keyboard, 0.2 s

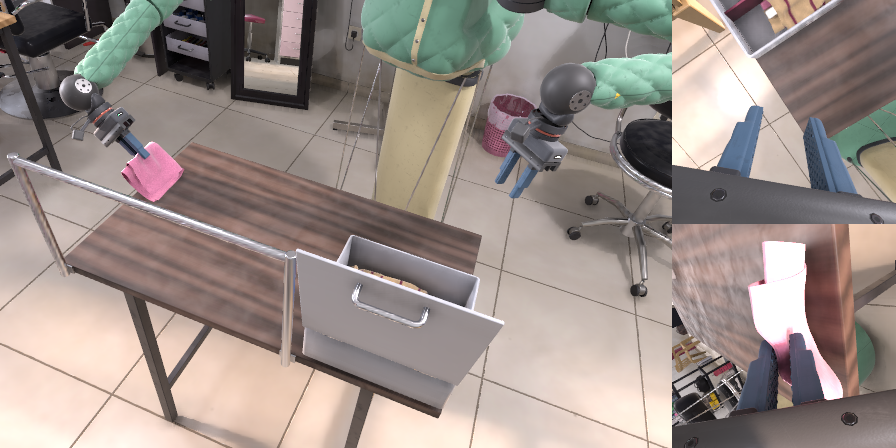R -435 809 1051, 69 67 -27, -63 74 23, 11. L 403 582 752, -18 98 -8, -41 0 91, 36. Camera 1653, 7 69 72, 100 -10 0

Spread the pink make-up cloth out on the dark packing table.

R> d6 r11 s2 i1 j3 x3
